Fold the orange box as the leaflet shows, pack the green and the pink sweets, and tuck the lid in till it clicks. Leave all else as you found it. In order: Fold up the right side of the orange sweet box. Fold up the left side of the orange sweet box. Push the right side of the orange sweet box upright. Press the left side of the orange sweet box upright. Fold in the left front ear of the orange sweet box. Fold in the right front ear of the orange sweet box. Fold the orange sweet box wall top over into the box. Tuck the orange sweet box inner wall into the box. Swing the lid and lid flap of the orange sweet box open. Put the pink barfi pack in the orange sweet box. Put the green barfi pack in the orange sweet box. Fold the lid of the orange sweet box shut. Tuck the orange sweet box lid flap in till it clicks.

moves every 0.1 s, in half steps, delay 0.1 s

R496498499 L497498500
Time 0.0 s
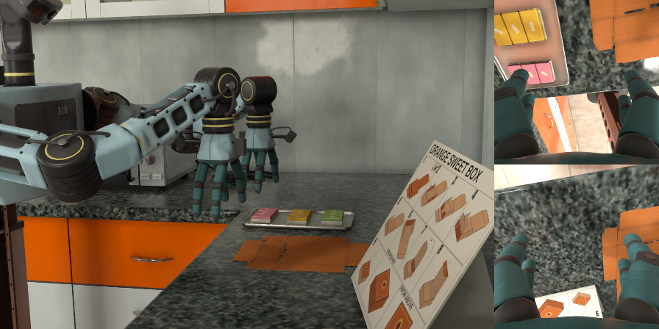C509 R485565551500600500536500593112t519434631i519566631m481566631r481434631e425539513 L505572637500600500464500407112t519566631i519434631m481434631r481566631e458547689

hold
hold
hold
R499500499 L497498497
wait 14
B503503502
B512512508
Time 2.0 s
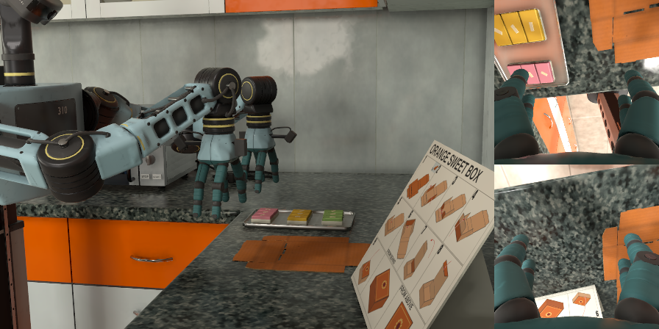C509 R485565551500600500536500593112t519434631i519566631m481566631r481434631e426539513 L505572637500600500464500407112t519566631i519434631m481434631r481566631e458547688

B523523516
B533534524
B539540528
B541543529
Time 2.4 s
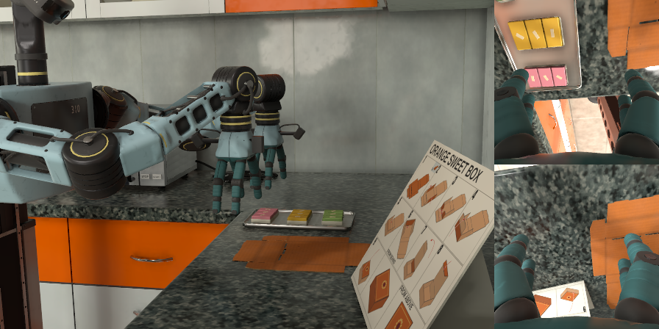C509 R497565560500600500532500595112t519434631i519566631m481566631r481434631e439539521 L513571646500600500468500405112t519566631i519434631m481434631r481566631e465547696

B538540527
B532533523
B523522517
B511511508
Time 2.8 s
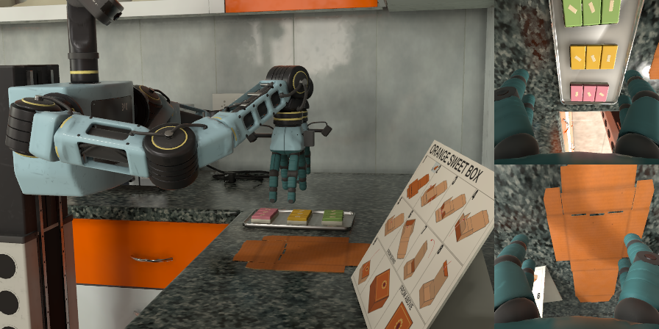C509 R521565581499600499525501597112t519434631i519566631m481566631r481434631e465539536 L531573669499600500475499403112t519566631i519434631m481434631r481566631e477547714

hold
hold
hold
hold
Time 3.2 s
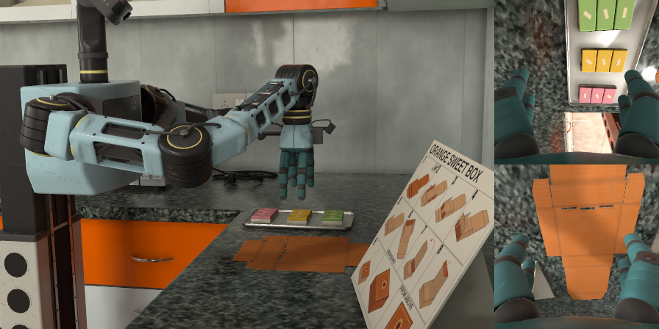C509 R523564584500600500524500597112t519434631i519566631m481566631r481434631e470539538 L532571671500600500476500403112t519566631i519434631m481434631r481566631e479547717

hold
hold
hold
hold
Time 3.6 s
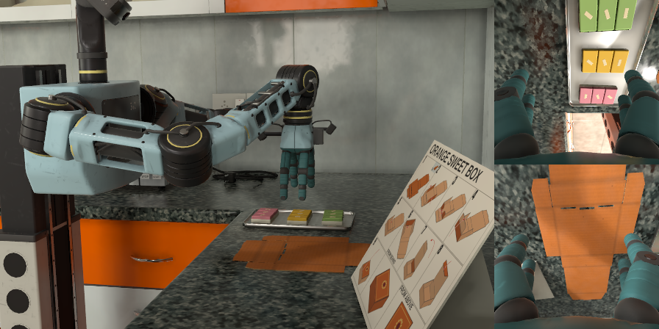C509 R524565584500600500524500597112t519434631i519566631m481566631r481434631e470539539 L533572672499600500476500403112t519566631i519434631m481434631r481566631e479547717

hold
hold
R490512491503500500500t500504500i500496500m500496500r500504500e495504482 L499510472500538500500t500495500i500505500m500505500r500495500e510486495
R481526480504500498500t500512500i500488500m500488500r500512500e487510461 L497518446503576500500t500488500i500512500m500512500r500488500e521468492
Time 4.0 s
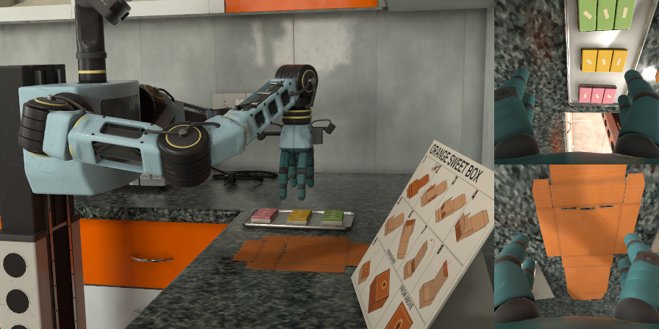C509 R524565584500600500524500597112t519434631i519566631m481566631r481434631e470539539 L533572672500600500476500403112t519566631i519434631m481434631r481566631e479547717

R473536470507500498500e480512442 L496526424503610500500t500488500i500512500m500512500r500488500e529462483
R470542468507500498500t500511500i500489500m500489500r500511500e477510439 L496530415503622500500t500489500i500511500m500511500r500489500e534470474
R469542469507500498500t500511499i500490499m500490499r500510499e474506439 L497532414503626503500t500489500i500511500m500511500r500489500e536488463
R469542469506500500500t500511497i500489499m500489499r500511499e473504441 L498534415503626503500t500489496i500511498m500511498r500489498
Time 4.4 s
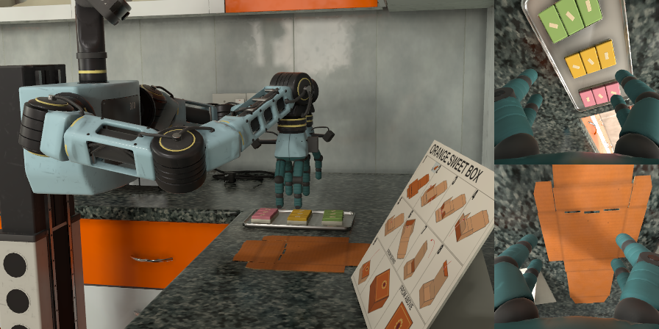C509 R521569581501600502524497597092t519446631i519554631m481554631r481446631e467541531 L533575662500600502435501424092t519553631i519446631m481446631r481554631e482542715

R469542469507502501500t500511491i500489494m500489494r500511494e471500442 L498532415503626503500t500489491i500511494m500511494r500489494
R469542469508502500500t500516484i500487487m500487487r500513487e469500442 L497532417503626503500t500485484i500512487m500512487r500488487
R469542469508502500500t500515484i500483483m500483483r500517483e467504446 L496530415503628503500t500485484i500516483m500516483r500484483
R469542469508500500500t500512488i500486485m500486485r500514485e466516454 L497532417503628503500t500488488i500514485m500514485r500486485
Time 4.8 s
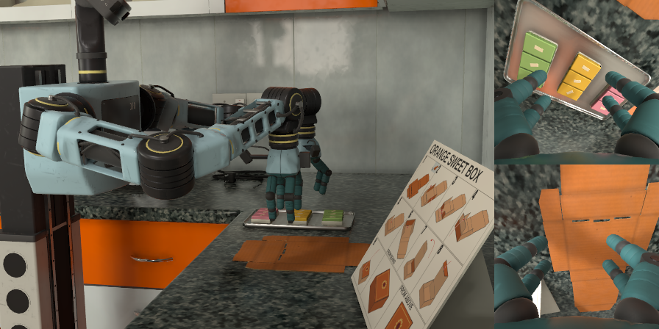C509 R517576577502600506524494597064t519461623i519541627m481541627r481459627e462541522 L533581649500600504402500482064t519539623i519459627m481459627r481541627e488543707

R469542469508500500500t500505494i500490489m500490489r500510489 L498532415502628504500t500495494i500510489m500510489r500490489
R470542470t500502497i500496495m500496495r500504495 L498532415503626506500t500498497i500504495m500504495r500496495
R470544470507500498500t500501499i500498499m500498499r500502499 L497532417503626506500t500499499i500502499m500502499r500498499
R470544470507500498500t500506497i500491496m500491496r500509496 L497532417503626506500t500494497i500509497m500509497r500492497
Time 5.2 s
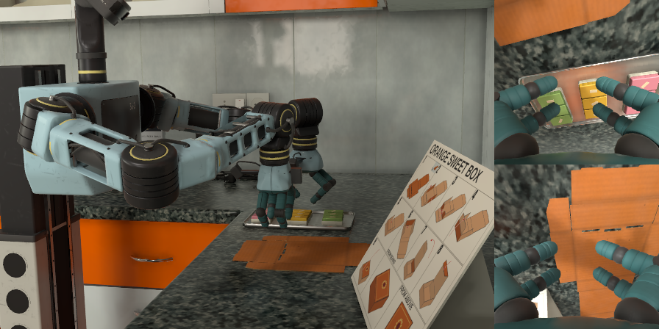C509 R512583572503599510524489596038t519473611i519527612m481527612r481473612e457544514 L533586636500600505413498549038t519527611i519473612m481473612r481527612e493544697

R470542470507498498500t500501500i500500499m500500499r500500499 L499530418503626506500t500499500i500501499m500501499r500499499
R469542472508498500500t500499500 L499530418505626507500t500501500
R469542472 L497530419505626507500e520494424
R472540472506498500500 L496530424505620507500e516492428
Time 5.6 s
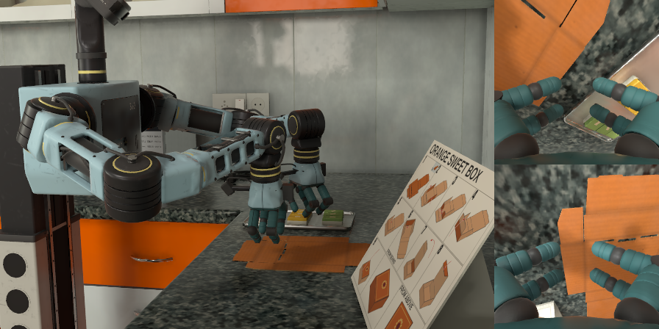C509 R508590568504599514524486596033t519475610i519524610m481524610r481476610e450548509 L532591623501600507464494593033t519525610i519476610m481476610r481524610e496545687

R479530478504500498500 L497520444503590506500
R487516488503500500500
hold
hold
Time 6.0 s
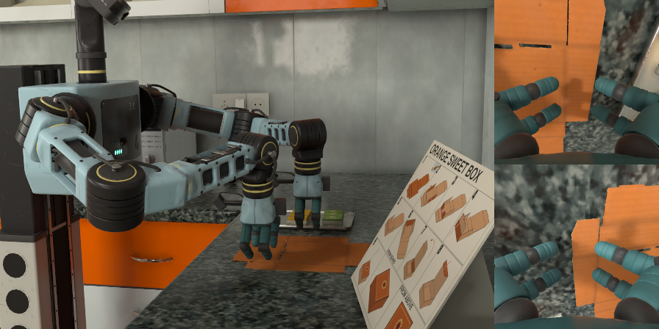C509 R504595564504598517523483596037t519474611i519526611m481526611r481474611e445550505 L532595613501600509517491598036t519526610i519474611m481474611r481526611e498544677

hold
hold
hold
hold
hold
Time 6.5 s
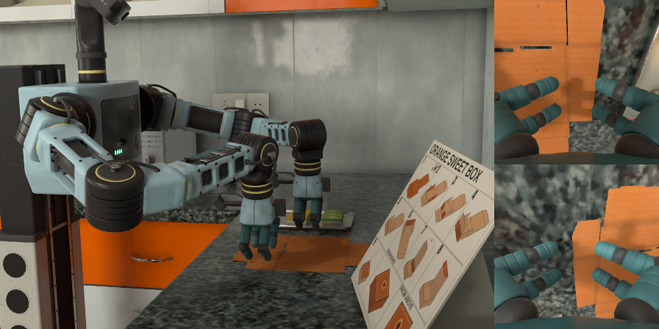C509 R504595564504598517523483596037t519474611i519526611m481526611r481474611e444550505 L532595613502600509519491598036t519526610i519474611m481474611r481526611e498544677

R496498502 L496498502
hold
hold
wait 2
L499518499
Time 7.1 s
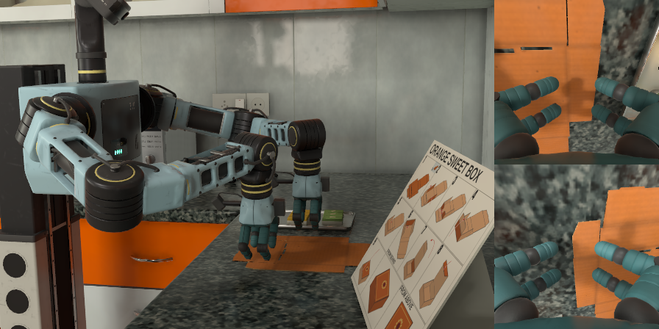C509 R504595564504598517523483596037t519474611i519526611m481526611r481474611e444550505 L532595613502600509519491598036t519526610i519474611m481474611r481526611e498544677

L498536496500502500500
L497548497
L497546497
L497538500
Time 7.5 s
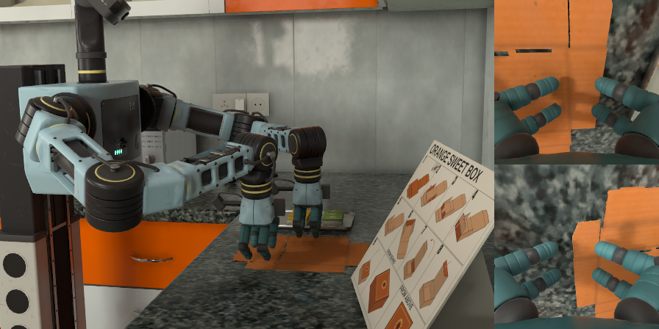C509 R504595564504599517523483596037t519474611i519526611m481526611r481474611e444550505 L532600612501600509520491598036t519526610i519474611m481474611r481526611e498546677

L497528500
hold
L497514503i500498501m500498501
Li500497502m500497502
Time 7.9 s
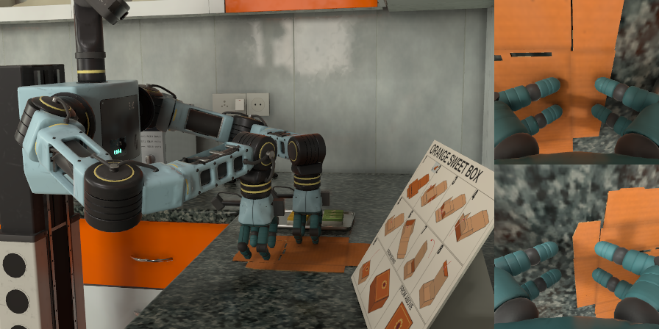C509 R503595564504598517523483596037t519474611i519526611m481526611r481474611e444550505 L532603612502600508520492598034t519526610i519476609m481476609r481526611e497548676

Li500497503m500497503
Li500496504m500496504
hold
Li500495505m500495505
L493512505i500495505m500495505
L488512505i500494505m500494505
L478512504503502500500i500494505m500494505
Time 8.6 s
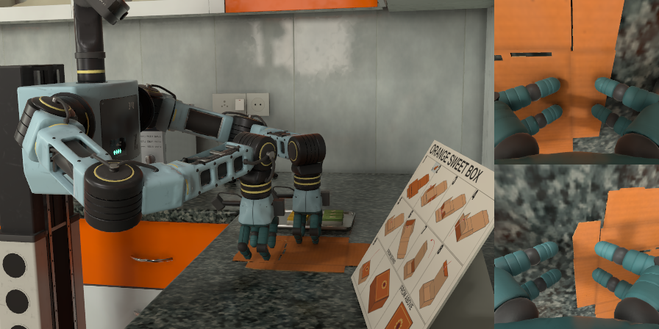C509 R504595564504598517523483596037t519474611i519526611m481526611r481474611e444550505 L532603612502600508520492598035t519526610i519475609m481475609r481526611e497548677

R500500503 L465514503
R499500501 L455514502503504500500i500493505m500493505
R499502501 L448514501
L443514500i500492506m500492505
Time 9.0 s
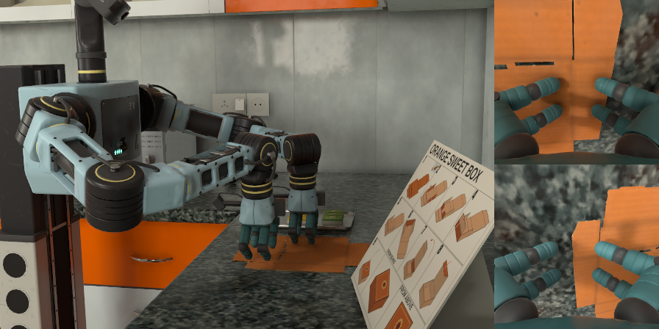C509 R504595564504598517523483596037t519474611i519526611m481526611r481474611e445550505 L529603612502600507520493598035t519526610i519475610m481475610r481526611e497548678

R500504500 L443514500504504501500
L445514501i500492506m500492505
L450514501504506501500i500491506
R500502500 L458516502m500492505
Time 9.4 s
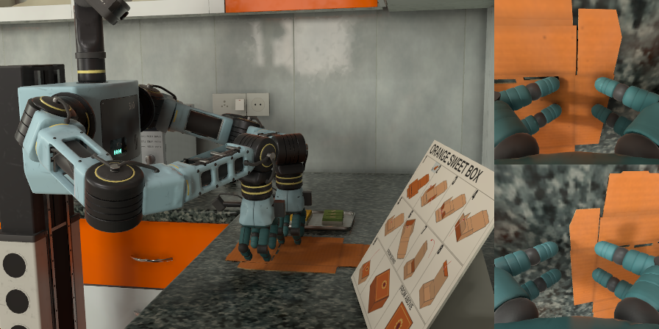C509 R504596564504598517523483596037t519474611i519526611m481526611r481474611e444550505 L521603612503600507521493597035t519526610i519475610m481474611r481526611e496550681

R499502501 L468516503
Li500491505
L485516502i500490505
hold
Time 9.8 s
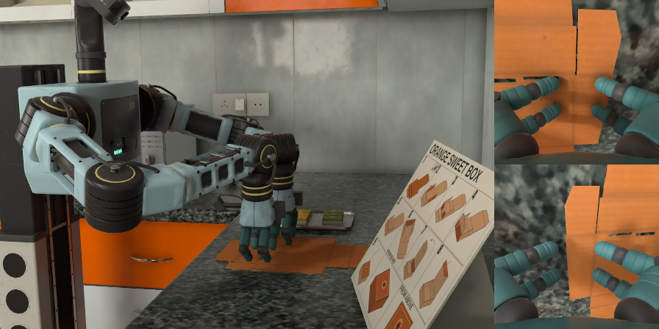C509 R504596564504598517523483596037t519474611i519526611m481526611r481474611e444550505 L517603612503600507523493597035t519526610i519475611m481474611r481526611e496550682

hold
R523510499 L493516502504502501500
R545520498 L499514501i500490505
R551528497 Lm500492504
R538530499 Li500489505
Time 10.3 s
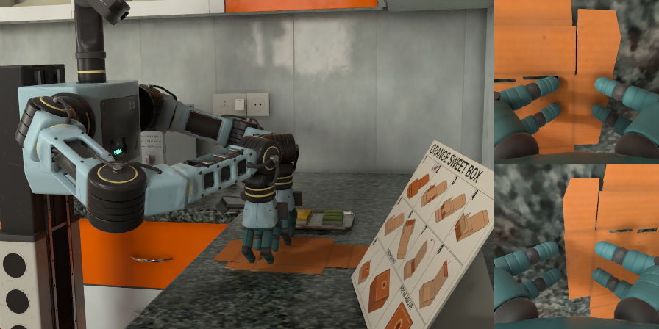C509 R506598564504599517523483596037t519474611i519526611m481526611r481474611e446551506 L517603612502600507523493597036t519526610i519474611m481474611r481526611e496550682

R520530499
R508530500 Lm500493504
R503522500
hold
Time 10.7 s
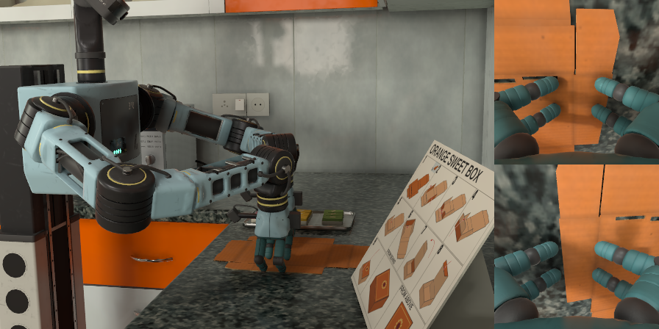C509 R511602564503599517523483596037t519474611i519526611m481526611r481474611e448552509 L517603612502600507523493597036t519526610i519474611m481473611r481526611e496550682

hold
Rt500499501
Rt500498502r500498502
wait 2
R502504507t500498502 Lm500494503
R502502513r500497502
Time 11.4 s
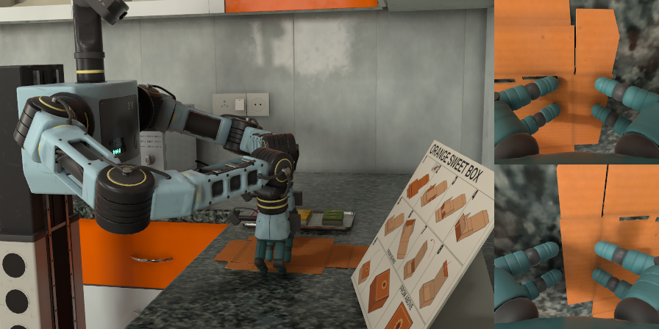C509 R511603564504599516523483596036t519474610i519526611m481526611r481474610e448553509 L517603612502600507523493597037t519526610i519474611m481473611r481526611e496550682

R504502520t500498502
R504504522t500498502r500498502
R504504517r500498502
Li500489504
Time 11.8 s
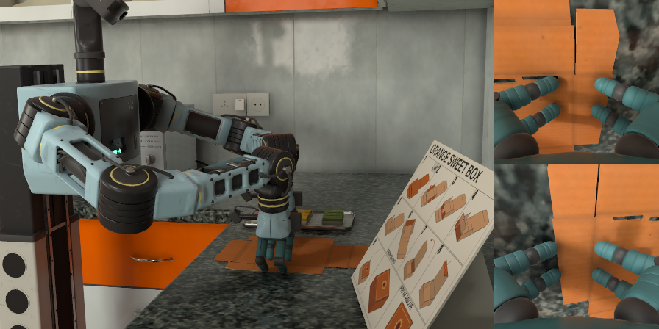C509 R512603566504599516523483596037t519473611i519526611m481526611r481473611e449553510 L517603612502600507524493597036t519526610i519474611m481473611r481526611e496550682

hold
Ri500499500m500499500r500500501
Rt500503499i500496499m500496499r500504499
Rt500505498i500493497m500493497r500508497
R500506506t500507497i500491496m500491496r500510496
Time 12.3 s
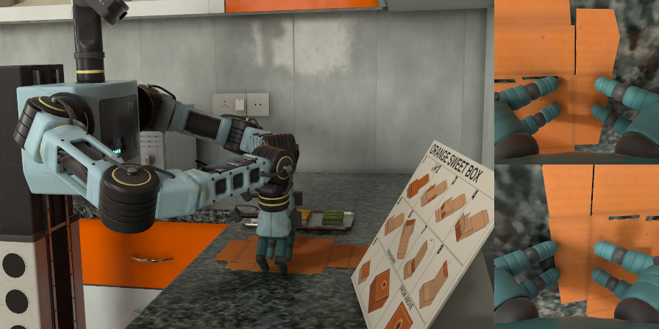C509 R512602566504599516523484596036t519473612i519525610m481525610r481473612e450553511 L517603612502600507524493597036t519526610i519474611m481473611r481526611e496550682

R500500508504498498500t500505498i500494497m500494497r500508497
R501490511507498498500t500505497i500498498m500498498r500507496 L499512501
R501480514508498497500t500503498i500501500m500501500r500505498
R501472517510500498500i500503501m500503501r500504498 Li500488505
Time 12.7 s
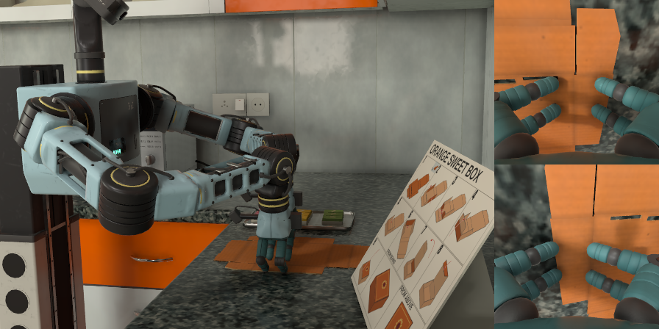C509 R512602566504598518523482596028t519474610i519518607m481518607r481474610e449553511 L517603612502600507524493597036t519526610i519474610m481474611r481526611e496550682

R501468520511500497500t500502499r500503498
R503466524513500498500i500503501m500503501
R504468528513500498500t500502499r500502499 Li500488505
R504472528510500498500
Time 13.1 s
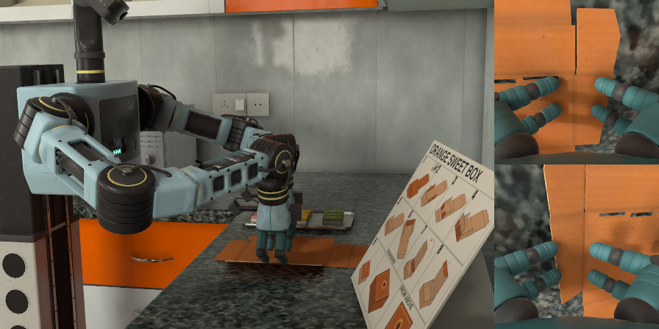C509 R512597567506597523523476594031t519474611i519521608m481521608r481474610e449552509 L517603612502600507524492597036t519526610i519474610m481474611r481526611e496550682

R499490507497500500500
R495510482483500504500t500501499
R491532468i500501501m500501501 Li500488505
R491542465486500504500t500499501i500505503m500505503r500499501
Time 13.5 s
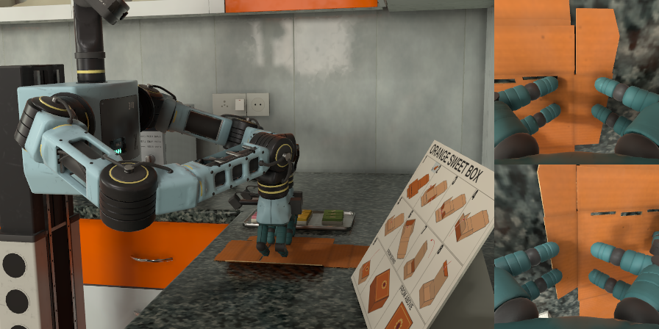C509 R512596568505598521522479595031t519475610i519522608m481522608r481475610e449551510 L517603612502600507524493597037t519526610i519473611m481473611r481526611e496550682

R495542476r500498501
R497536489
hold
hold
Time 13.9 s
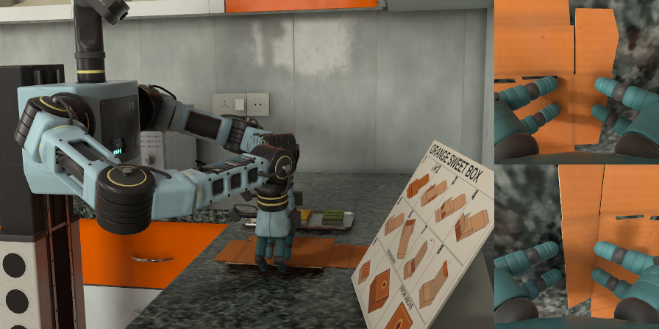C509 R511602564504599517523483596036t519474611i519526611m481526611r481474610e448552509 L517603612502600507524493597037t519526610i519473611m481473611r481526611e496550682

R499504501
Li500489504
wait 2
R502502507 L497514500m500495502
R504502514t500499501
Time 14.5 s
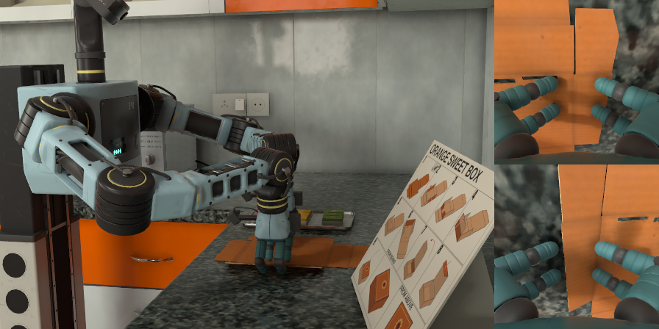C509 R511603564504599516523483596037t519474611i519527611m481527611r481474610e448553509 L517603612502600507524493597037t519526610i519473611m481473611r481526611e496550682

R505498518r500499501e512494508
R505492521501500499500 Li500489504
R505484524507500498500
R506474527511500497500 Li500489504
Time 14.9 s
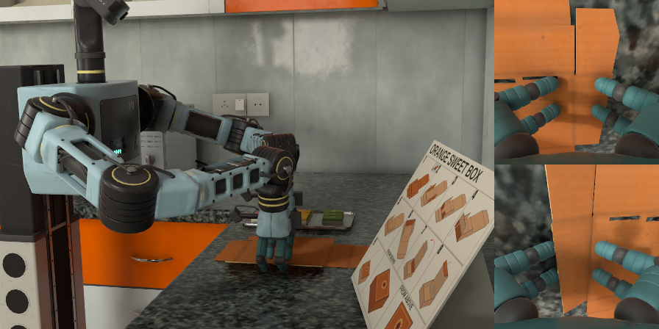C509 R512602567504599517523483596038t519473611i519527611m481527611r481473611e449552510 L517603612502600507524493597037t519526610i519473611m481473611r481526611e496550682

R507464531520500496500
R507460534524500495500r500501499
R509462541527500494500t500501499
R509470546528500493500
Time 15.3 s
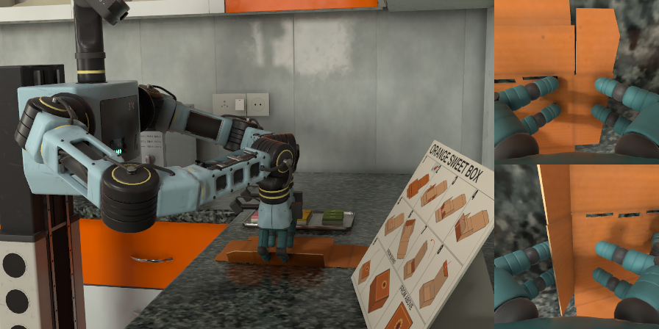C509 R513597571506596526522473594038t519472612i519527611m481527611r481472612e450552511 L517603612502600507524493597037t519526610i519474611m481473611r481526611e496550682

R511478550528500493500
R511490550528500493500t500501499
R510500549528500493500t500501499
R508508539524500495500r500501499 L499510501
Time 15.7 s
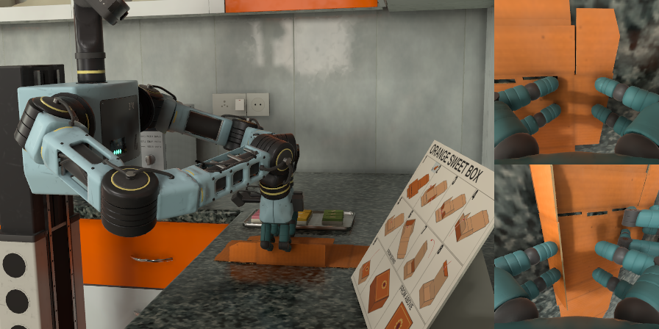C509 R515594579510591540521459589038t519473611i519527611m481527611r481473611e449554511 L517603612502600507524493597037t519526610i519474611m481473611r481526611e496550682

R500504506506500500500r500501499 L499500501
R493498472485500505500 L499490501
R486502444466500507500 L502484504497500500500
R484512434457500509500 L507482507489500503500
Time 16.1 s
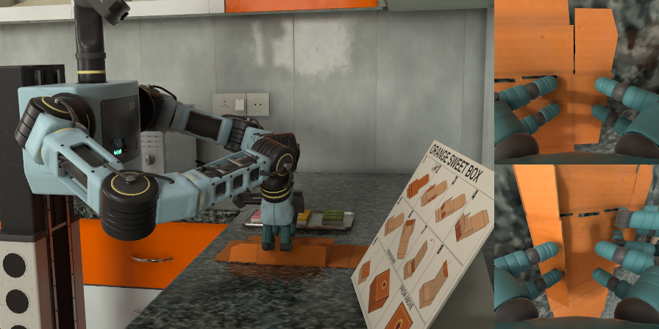C509 R515594580510590542521457588037t519474610i519527611m481527611r481474610e449556512 L517602612502600507524492597039t519526610i519471613m481472613r481526611e496550682

R484520440450500511500 L519484517478500504500i500494501m500501499
R488518460459500509500r500499501 L521490519479500505500i500502497m500502498
Li500504496
Li500504496m500502498
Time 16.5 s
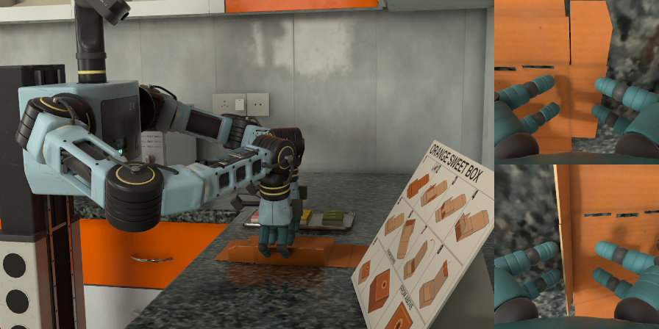C509 R513597571505598521522479595037t519474610i519527611m481527611r481474610e451552512 L520600614499600498524502597040t519526610i519470614m481472612r481526611e495550686

Lm500501499
Li500501499
hold
hold
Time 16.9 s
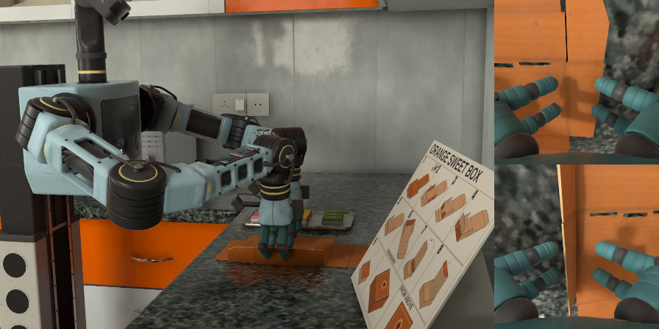C509 R513597570504598518523482596037t519474610i519527611m481527611r481473611e452551512 L520600614499600497524504597037t519526610i519473611m481473611r481526611e494550688

R497504494487500502500 L509498508492500500500
R495510488476500505500 L519498515485498502500
R495518485461500508500 L522500517478498504500
R495526488454500509500 L519504517478498504500
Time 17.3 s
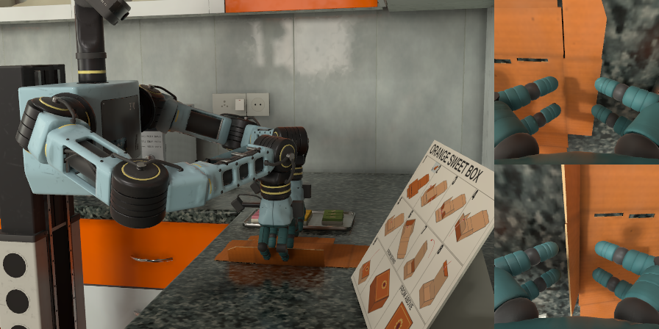C509 R513598569502599511523489597037t519474610i519527611m481527611r481473611e453551513 L522600615498600492523508597037t519526610i519473611m481473611r481526611e494550689

R497532492461500508500 L512514514483500504500
R497534494 L505522507
R497526497 L498520496
L493512483
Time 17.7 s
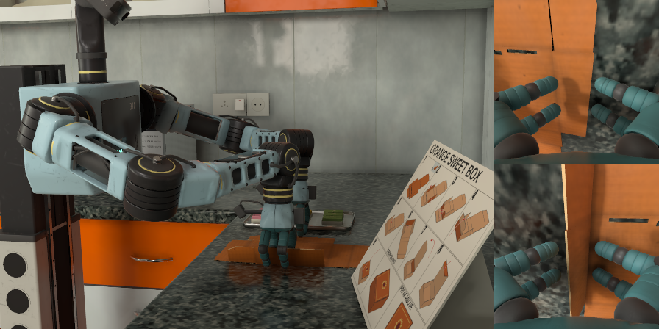C509 R513603568498600492523508597036t519474610i519526611m481526611r481473611e458550519 L524602617496599483523517596037t519526610i519473611m481473611r481526611e492551694

L493504478
L493502475
L496502480t500501501r500501501
Ri500502502m500502502
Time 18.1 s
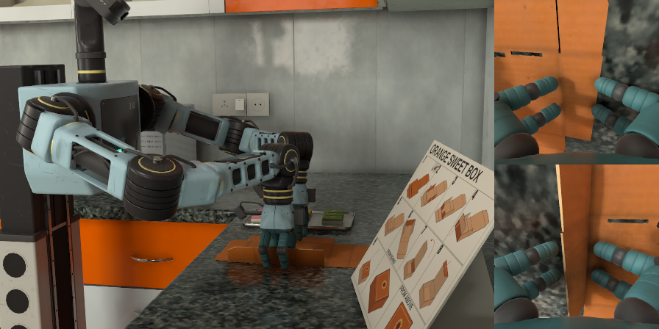C509 R513603568498600492523508597035t519474610i519525609m481525609r481473611e458550519 L523603615496599484523517596037t519526610i519473611m481473611r481526610e492552692

Ri500503503m500503503
hold
Ri500504504m500504504
hold
Ri500505504m500505504 L497504492
Ri500505504m500505504 L497498492497500500500
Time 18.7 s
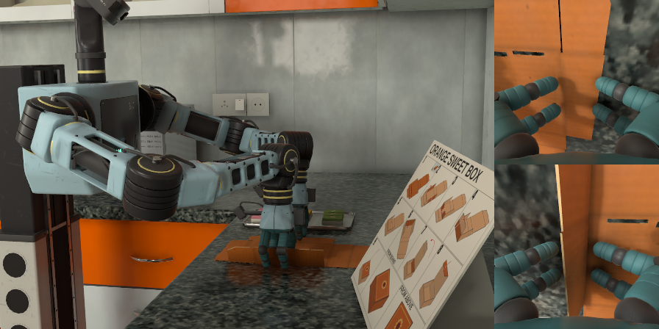C509 R512603568499600492523508597035t519474610i519525610m481525610r481473611e458550519 L523602614496599484523517596038t519527611i519473611m481473611r481527611e492552691

L497492492494502500500
Ri500506505m500506505 L498482490492502500500t500499499
L497474489490500502500t500499500i500501500m500501500
L495466485487500502500t500496498i500505498m500505498r500494497
Ri500507505m500507504 L495464479486500504500t500493497i500509496m500509496r500490495
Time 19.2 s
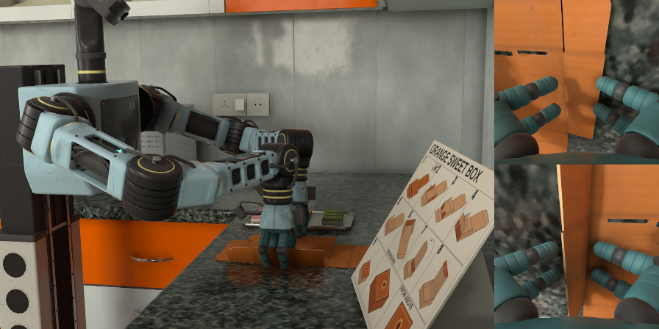C509 R512603567499600492523508597035t519474610i519525610m481525610r481473611e458550519 L523601614495598481524520595039t519528612i519473611m481473611r481528612e492552692

L493464472486500504500t500492496i500510495m500510495r500488494
L493468472489500503500t500495498i500503499m500503499r500493497
Ri500508505m500508504 L498486493503500500500t500498500i500498501m500498501r500496499
L504510520517500496500r500499501
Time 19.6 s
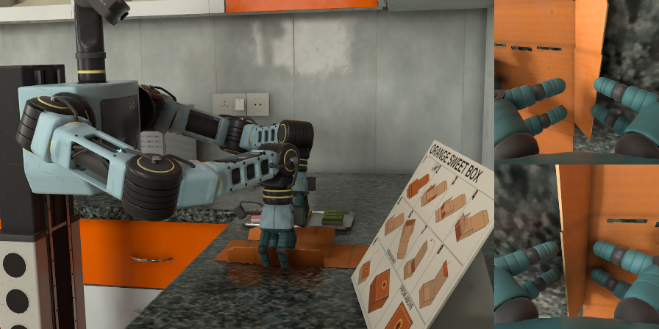C509 R512603567499600492523508597035t519474610i519525610m481525610r481473611e458550519 L523595612494596474523526594026t519524609i519482607m481482607r481524609e492551693

Ri500509505m500509504 L509532538521500495500t500499500r500499500
L509546541t500502500i500494502m500494502r500504501
R497514500 L506544527r500504501
L501538511
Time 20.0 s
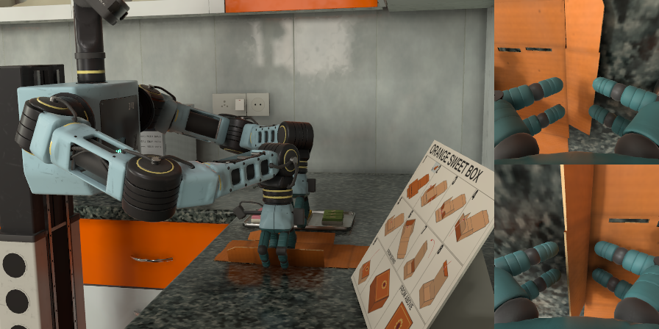C509 R512603567499600493523508597037t519474610i519526611m481527611r481473611e458550519 L524598615496598482523519595030t519524610i519478609m481478609r481523610e492551693

L498524496
L496512486
L496500480
L495492479
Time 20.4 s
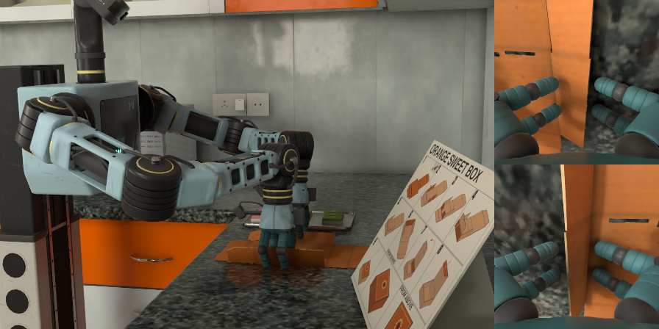C509 R512603567499600493523508597036t519474610i519526611m481527611r481473611e458550519 L524603616496598483523517596036t519526610i519474611m481474610r481526611e492552693

L495482476493500502500
L493472475486500504500
L493464469478500504500
L493460466472500507500
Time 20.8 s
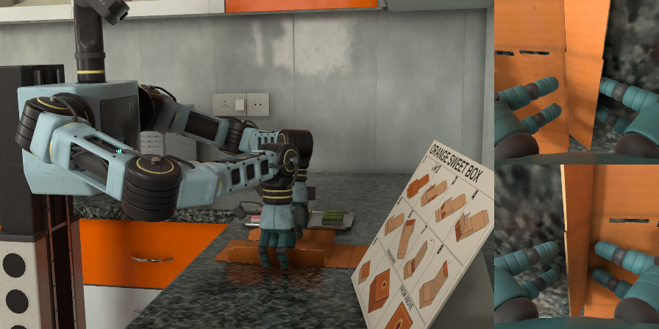C509 R512603567499600493523508597036t519474610i519526611m481526611r481473611e458550519 L523601612495598481523520595036t519526611i519474611m481474610r481527611e492552692

L491462459469500507500
Ri500508505 L489468455466500507500t500500501
Rm500508504 L488478451466500507500e494510503
L488488451465500509500
